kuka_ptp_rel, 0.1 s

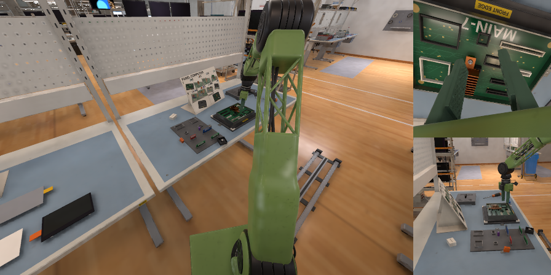R joints 15 38 90 0 52 -75, 880 -226 103, 0 0 -100, -86 51 0, 42. Torso joints 550. Base. Camera 23 181 618, 74 -12 -66, -16 -99 0

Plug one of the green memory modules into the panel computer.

PTP_REL {A1 -0.38, A2 -0.86, A3 0.76, A4 -0.02, A5 0.06, A6 -0.61}
GRIP(17.7)
SET_base({forward -0.2, left 0.3, turn_left 0.00})
